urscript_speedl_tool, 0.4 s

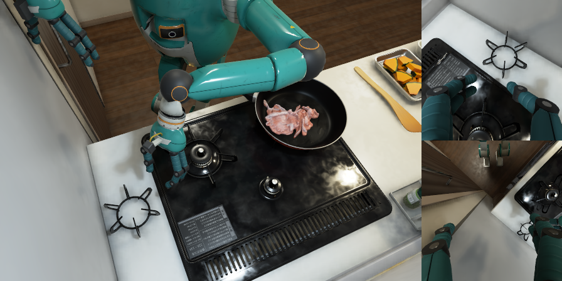R -314 461 507, 0 100 0, 93 0 -38, 126, tips 0 -75 146, 12 74 147, -12 74 147. L -102 667 297, -20 87 -45, -84 8 54, 52, tips 0 35 145, 12 -33 147, -12 -34 147. Camera 779, 3 86 51, 100 -3 0

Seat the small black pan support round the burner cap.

speedl(in_tool([0.000, 0.000, 0.000, 0.00, 0.00, 0.00]), a=5) # right
rq_move(0) # right
set_thumb([0.000, 0.000, 0.000]) # right
set_index([0.000, 0.000, 0.000]) # right
set_middle([0.000, 0.000, 0.000]) # right
speedl(in_tool([0.029, 0.068, 0.038, 0.00, 0.02, 0.01]), a=5) # left
rq_move(150) # left
set_thumb([0.000, 0.000, 0.000]) # left
set_index([0.000, 0.000, 0.000]) # left
set_middle([0.000, 0.000, 0.000]) # left
